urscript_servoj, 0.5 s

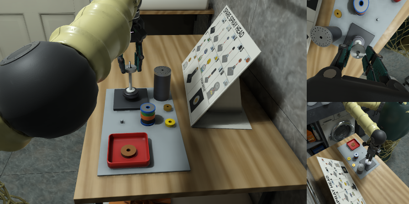R joints 115 5 87 88 -65 -89 -19, 643 242 150, 0 1 -100, -98 -19 0, 39. Torso joints 424. Camera 644 -502 540, 8 80 -59, 100 -9 2
servoj([1.9984, 0.0889, 1.5148, 1.5357, -1.1418, -1.5618, -0.3290])
rq_move(167)
set_torso([0.424])

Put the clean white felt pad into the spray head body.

servoj([1.9490, 0.0907, 1.4703, 1.5807, -1.1920, -1.4985, -0.3053])
rq_move(176)
